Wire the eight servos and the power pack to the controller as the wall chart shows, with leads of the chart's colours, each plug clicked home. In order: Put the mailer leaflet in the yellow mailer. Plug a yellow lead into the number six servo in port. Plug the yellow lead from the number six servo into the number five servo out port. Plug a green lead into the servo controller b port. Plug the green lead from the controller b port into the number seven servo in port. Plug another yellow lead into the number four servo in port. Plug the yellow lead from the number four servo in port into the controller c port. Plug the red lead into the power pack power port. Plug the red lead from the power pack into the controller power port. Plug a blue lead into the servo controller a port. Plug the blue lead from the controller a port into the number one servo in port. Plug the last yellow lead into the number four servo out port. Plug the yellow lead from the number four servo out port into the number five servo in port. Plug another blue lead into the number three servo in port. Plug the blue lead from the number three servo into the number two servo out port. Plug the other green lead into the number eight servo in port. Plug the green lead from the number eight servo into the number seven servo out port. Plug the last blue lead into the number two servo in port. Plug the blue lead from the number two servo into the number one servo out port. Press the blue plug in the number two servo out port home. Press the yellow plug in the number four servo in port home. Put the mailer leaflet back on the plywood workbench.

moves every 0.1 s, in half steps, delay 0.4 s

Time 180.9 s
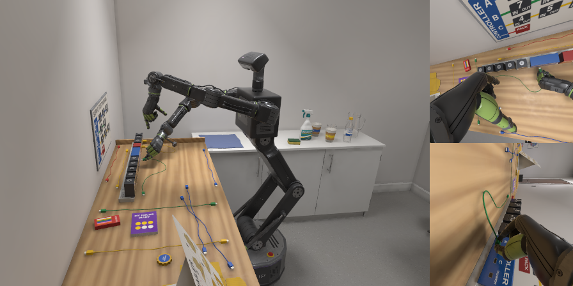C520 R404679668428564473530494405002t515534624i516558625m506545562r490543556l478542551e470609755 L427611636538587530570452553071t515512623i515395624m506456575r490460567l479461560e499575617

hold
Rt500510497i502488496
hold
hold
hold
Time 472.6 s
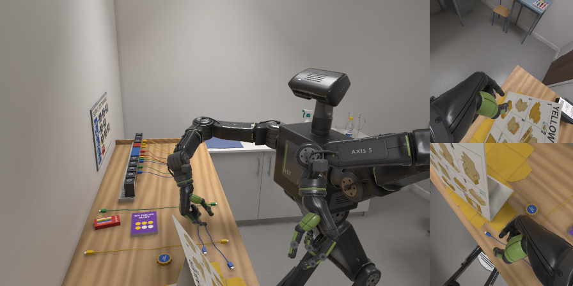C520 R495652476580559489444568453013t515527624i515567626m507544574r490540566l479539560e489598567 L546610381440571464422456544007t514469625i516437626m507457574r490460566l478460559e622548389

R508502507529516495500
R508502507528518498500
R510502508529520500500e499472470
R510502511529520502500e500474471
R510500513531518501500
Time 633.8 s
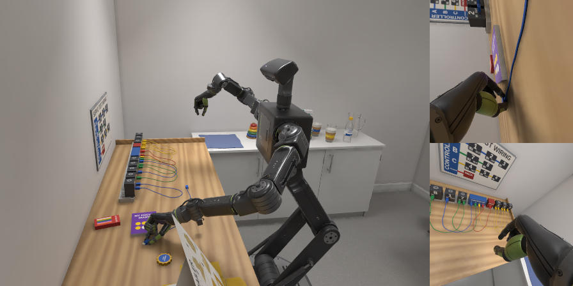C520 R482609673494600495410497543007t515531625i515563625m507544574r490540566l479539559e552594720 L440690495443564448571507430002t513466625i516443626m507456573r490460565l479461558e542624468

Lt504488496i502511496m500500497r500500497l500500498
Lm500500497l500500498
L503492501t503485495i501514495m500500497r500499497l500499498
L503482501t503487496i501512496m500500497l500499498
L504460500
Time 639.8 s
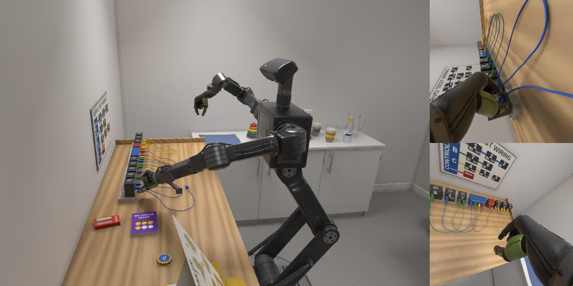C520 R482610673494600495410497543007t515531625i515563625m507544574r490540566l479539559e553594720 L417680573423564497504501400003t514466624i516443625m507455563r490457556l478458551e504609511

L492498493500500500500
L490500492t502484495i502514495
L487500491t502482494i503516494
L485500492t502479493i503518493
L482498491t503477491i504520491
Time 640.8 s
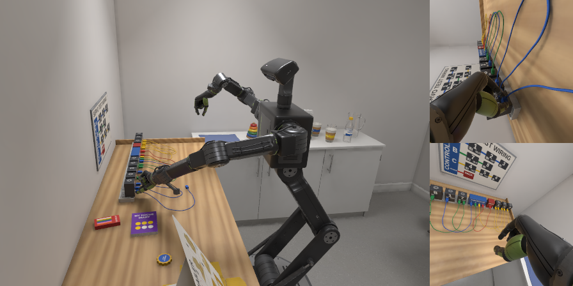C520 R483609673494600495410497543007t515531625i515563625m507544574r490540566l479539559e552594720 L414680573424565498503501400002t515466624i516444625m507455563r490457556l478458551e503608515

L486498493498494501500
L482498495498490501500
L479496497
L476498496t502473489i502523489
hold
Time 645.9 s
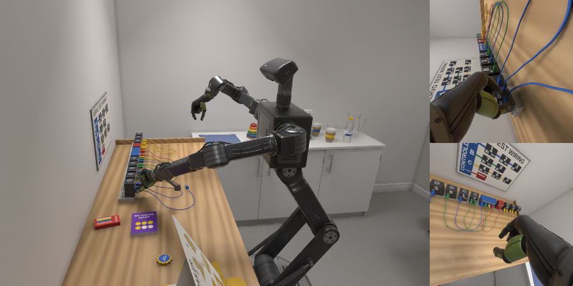C520 R479614659500600494406502534013t515527625i515567625m507544574r490540566l479539559e541592716 L413677574424565491512501401008t516470625i517441626m507455563r490457556l478458551e503608513

R492540402513482494500 L546438428507472490500i499500500m499499504r500500504
R494542401515482495500 L548442418508470488500i499500500m500499503r500500504l501502504
R494544406516482497500 L549444416508468488500m500500502r500500503
R496548409517480499500 L550444417506468489500m500500502r500500502l501501503
R497554418521480502500e445508404 L554444422506470489500r500500502
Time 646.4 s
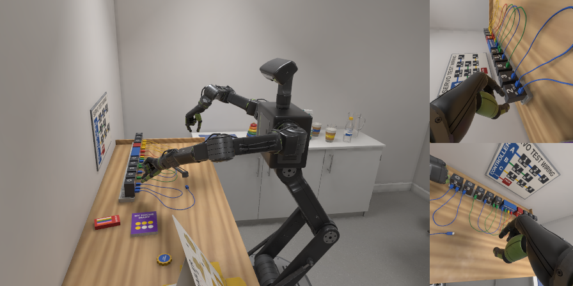C520 R475625631509600501402509515013t515527625i515567625m507544574r490540566l479539559e513588697 L424658564429568482526503404008t516470625i516438626m506456569r490459561l478459555e510592495

R498560428524480504500e454510405 L560446424506470489500m500500502r500501501
R499566436525480506500e462516409 L563448427504472489500m500501501r500501501
R500568443527478505500 L566448428501474488500m500501501
R499566454528478507500 L568448429501474488500m500501501e564466462
R498562468527480510500 L569448430503474488500
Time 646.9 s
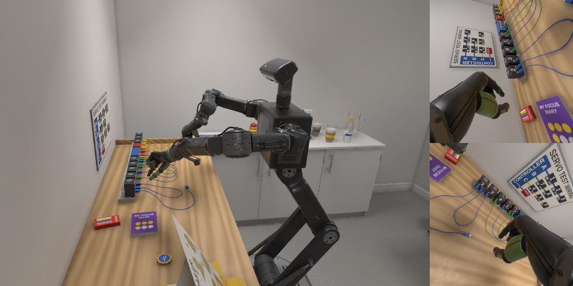C520 R473639607509597521400510499013t515527625i515567625m507544574r490540566l479539559e497590672 L438644542443576470552505415008t516470625i515438626m506455572r490459565l479461559e524582479

R499556483527480510500 L568450433503474488500
R500552496528480509500 L570450432503474488500
R500550504529482511500 L574452435504474489500
R500550509529482511500 L577454438502476490500
R500552509527482510500 L580458439501478488500
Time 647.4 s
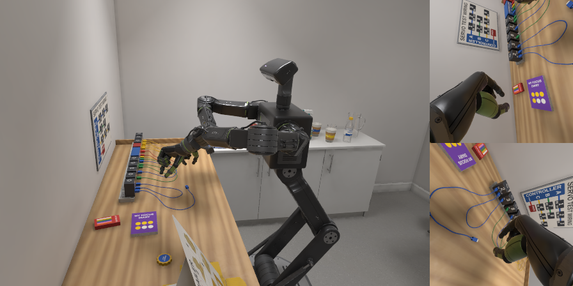C520 R472657595497589546402506482013t515527625i515567625m507544574r490540566l479539559e491596652 L456630522459582461571502430008t516470625i515438626m506457574r490460566l479461559e543575467

R501556511525486511500e500524462 L582458440503480488500
R502560510518490509500e502528466 L583460442504480489500
R502556508512492508500 L583460442504480489500
R502544508507496506500 L577464447504480489500
R501530506 L566468456502484490500
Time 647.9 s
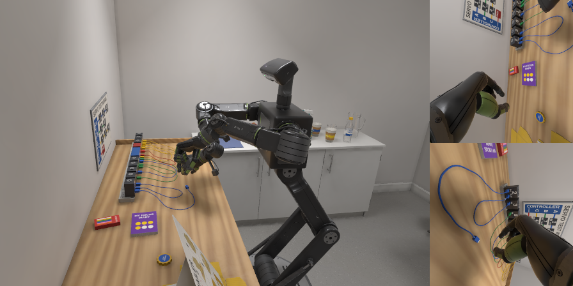C520 R471671597480573566405504468013t515527625i515567625m507544574r490540566l479539559e490603641 L477619505475586456584497446008t516470625i515438626m506457574r490460566l479461559e564580458

R500514504 L546476470501488493500
R502504504500500500500 L527484483500492496500
L514492491
hold
hold
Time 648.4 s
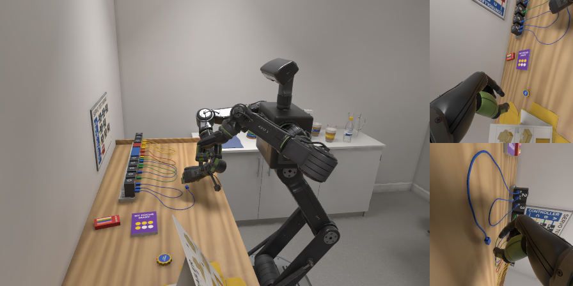C520 R471683598474565571407502464013t515527625i515567625m507544574r490540566l479539559e491609637 L497611491489590457591492460008t516470625i515438626m506457574r490460566l479461559e578589454

hold
hold
hold
L502496504
R502496504 L501496506
hold
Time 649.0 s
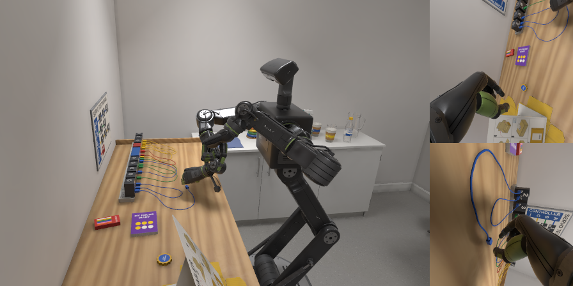C520 R471683598474565571407502464013t515527625i515567625m507544574r490540566l479539559e491609637 L500610489491590457592491462008t516470625i515438626m506457574r490460566l479461559e579590454

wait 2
R501502502
R500506504
R498510505
R499514507
R499518507
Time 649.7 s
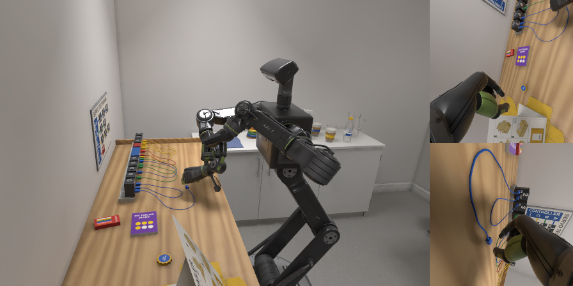C520 R471683599474565571407502464013t515527625i515567625m507544574r490540566l479539559e491609637 L500609489491590457592491462008t516470625i515438626m506457574r490460566l479461559e578590454

R500520504
R501518502
R501514502
R502508504
R503504503
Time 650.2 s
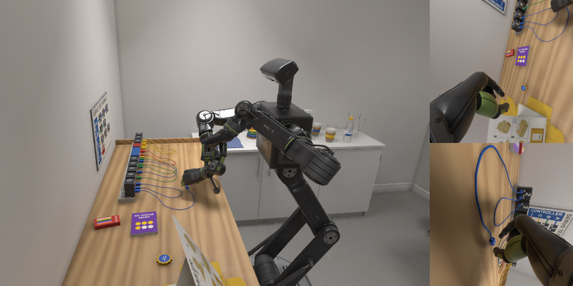C520 R470686600474565571407502464013t515527625i515567625m507544574r490540566l479539559e491611638 L500609489491590457592491462008t516470625i515438626m506457574r490460566l479461559e578590454

hold
hold
R501498502t500506500i500495500
hold
Rt500506500i500495500
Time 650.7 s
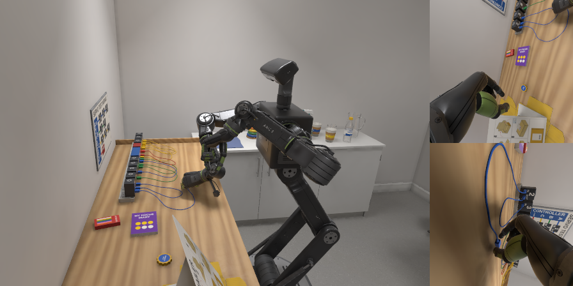C520 R470690600474565571407502464013t515527625i515567625m507544574r490540566l479539559e492614637 L500609489491590457592491462008t516470625i515438626m506457574r490460566l479461559e578590454

Rt501506500i501494500
Rt500505500
Rt500502499i500498499
Rt501510496i502490496m500500499r500500499l500500499
Rt502520492i503481492m500500497r500500497l500500497
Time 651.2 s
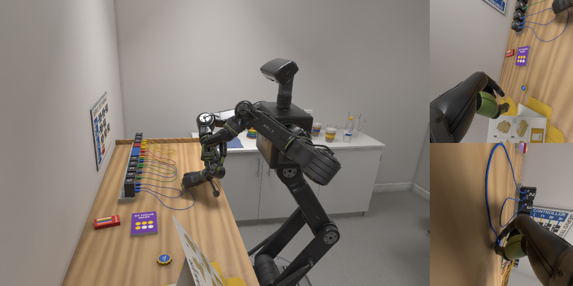C520 R470690600474565571407502464004t515534625i515561626m507544574r490540566l479539559e492614637 L500609489491590457592491462008t516470625i515438626m506457574r490460566l479461559e578590454

Rt503526489i504475489
Rm500500497r500500497
Rt503524490m500500497r500500497l501501498
Rm500500497l501501498
Rt506523490m500500497r500500497l501501498
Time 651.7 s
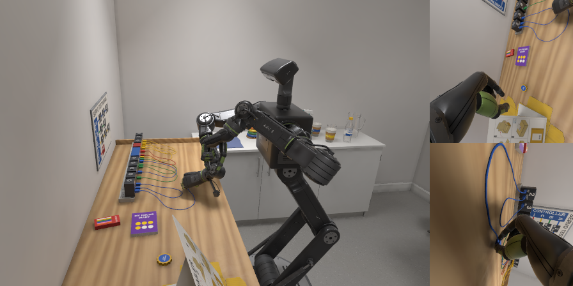C520 R470690600474565571407502464001t515536624i516559625m507544572r490540564l479539557e492614637 L500609489491590457592491462008t516470625i515438626m506457574r490460566l479461559e578590454

Rt508523491m500500497r500500497l500500498
R505494497
R505482497t509523490m500500497r500501497l500500498e497482497
R497460497499498498500
R486442498499496498500
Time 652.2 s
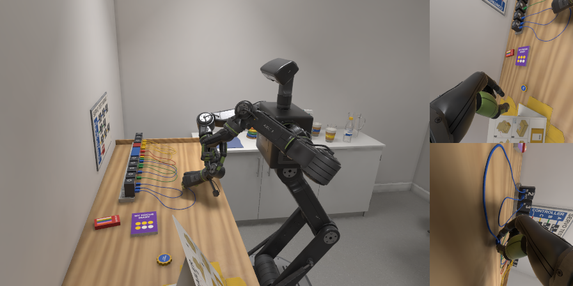C520 R469689600474565571407501464000t512537623i520558625m507544568r490540560l479540554e492613637 L500609489491590457592491462008t516470625i515438626m506457574r490460566l479461559e578590454

R466442503499490498500t509523490i499476488m500501498r499501499l500501499
R444454508502484499500
R421470515502480499500t510523490r499501499e500480547
R407484519500476500500 L502498504
R401490524500472500500
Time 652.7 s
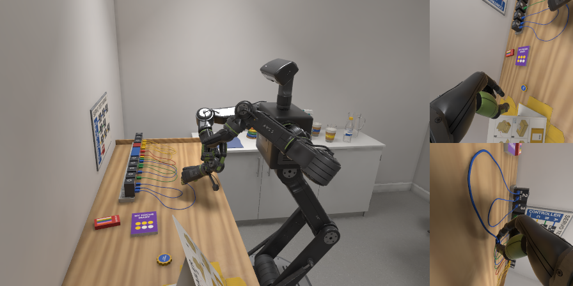C520 R466679599472566570408503460000t513537623i521559625m507544564r490541557l479541552e491605640 L500609489491590457592491462008t516470625i515438626m506457574r490460566l479461559e578590454

R403490528501468502500i501476489r500502499
R411490532500466504500
R419494535498464505500
R429496537498462505500t501524490i503477490e517506569
R439498539499462507500
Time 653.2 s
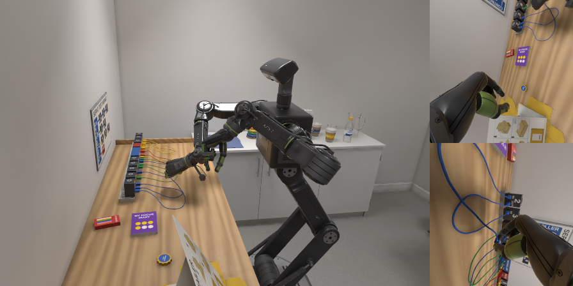C520 R441674603456564563420503441001t520536624i518559625m507545563r490542556l478541551e491600653 L499610490491590457592491462008t516470625i515438626m506457574r490460566l479461559e578590454

R451500538499462507500
R459498535498462505500t498523490
R469500532498462505500
R477500531500462504500
R483498530501462502500
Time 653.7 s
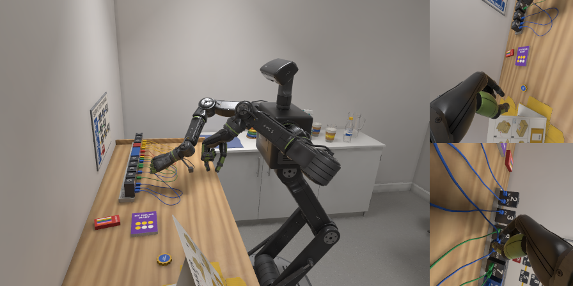C520 R422673612434561545444500417000t522537624i516559625m507545563r490543556l478541551e495600669 L500609490491590457592491462008t516470625i515438626m506457574r490460566l479461559e578590454

R488496532501462502500
R494494534502462499500t498522490
R496492535503462497500
R499486536505462496500t497522491i505476489
R502486539506464493500
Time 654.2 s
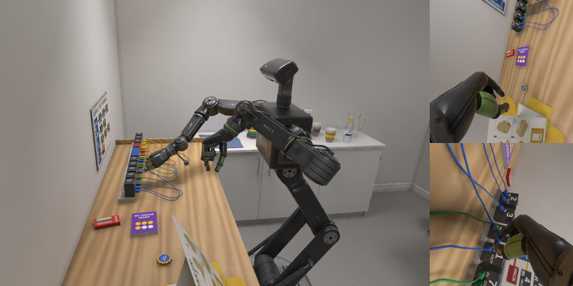C520 R414672619421558520475499403000t521537624i516559625m507545563r490543556l478541551e501602682 L500609490491590457592491462008t516470625i515438626m506457574r490460566l479461559e578590454

R503484536507466492500e509500514
R504488533507468492500
R500502529506474493500
R494514520504480494500
R493524508503488497500
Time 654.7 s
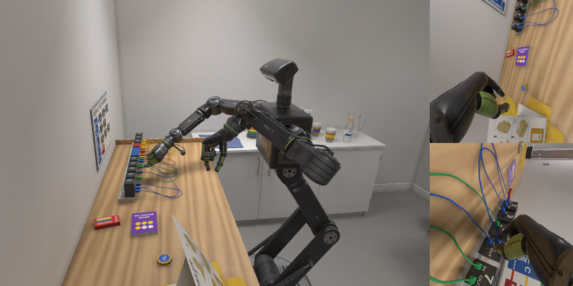C520 R414670628421562496509505401001t518536624i516559625m507545563r490543556l478541551e505602689 L500609490491590457592491462008t516470625i515438626m506457574r490460566l479461559e578590454

R492520502
R497512499
R500502500500500500500
hold
hold
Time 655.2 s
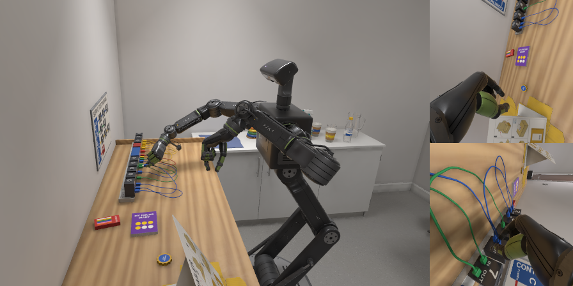C520 R413673632425565486525508403001t517536624i516559625m507545563r490543556l478541551e505606687 L500609490491590457592491462008t516470625i515438626m506457574r490460566l479461559e578590454

hold
hold
Rt500523490
hold
hold
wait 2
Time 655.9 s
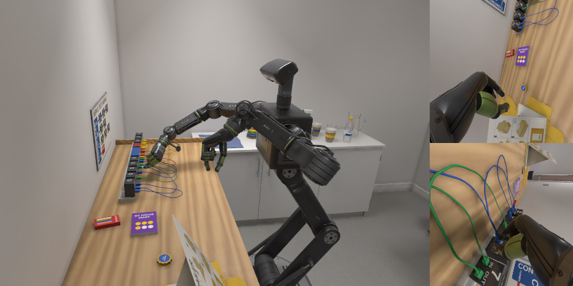C520 R412674632425565486525508403001t516536624i516559625m507545563r490543556l478541551e504608686 L500609490491590457592491462008t516470625i515438626m506457574r490460566l479461559e578590454

hold
R501500502500498500500
R502504504501496502500
R500512504499494503500
R498516505499492503500
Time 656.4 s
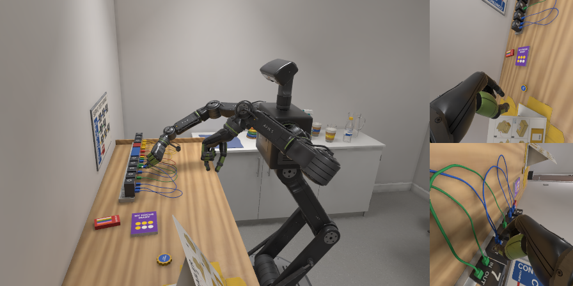C520 R412674632425565486525508403001t514536624i516559625m507545563r490543556l478541551e504608686 L500609490491590457592491462008t516470625i515438626m506457574r490460566l479461559e578590454

R495516503499490503500t504523491
R492512502502492504500
R489506501501496502500
R490500498
R493498499
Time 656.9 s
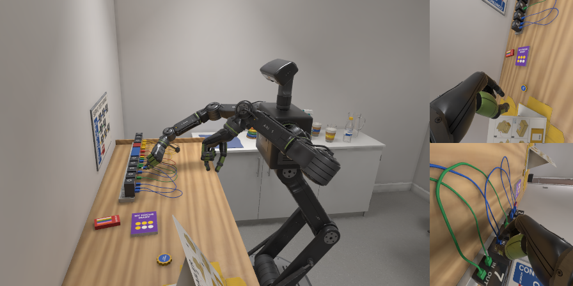C520 R412677632425564483529508405001t513536624i516559625m507545563r490543556l478541551e504611685 L500609490491590457592491462008t516470625i515438626m506457574r490460566l479461559e578590454

R496496500
hold
hold
hold
hold
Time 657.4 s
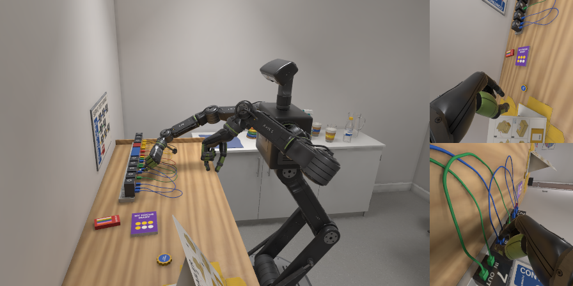C520 R409679632425563480532509406001t514536624i516559625m507545563r490543556l478541551e502614681 L500609490491590457592491462008t516470625i515438626m506457574r490460566l479461559e578590454

Rt505524490
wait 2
R503500503496502500500
R504500505491506500500
R504502505486510498500
R505502502486510498500
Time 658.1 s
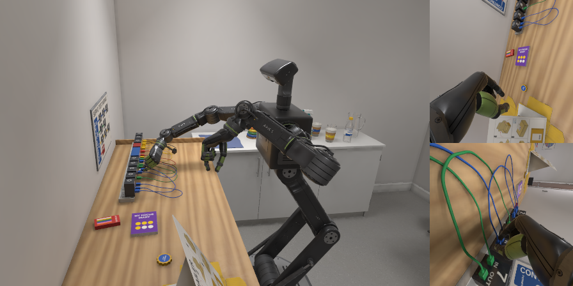C520 R409679632425563480532509406001t515536624i516559625m507545563r490543556l478541551e502614681 L500609490491590457592491462008t516470625i515438626m506457574r490460566l479461559e578590454

R503500501491506500500
R500498500496502500500
hold
hold
hold
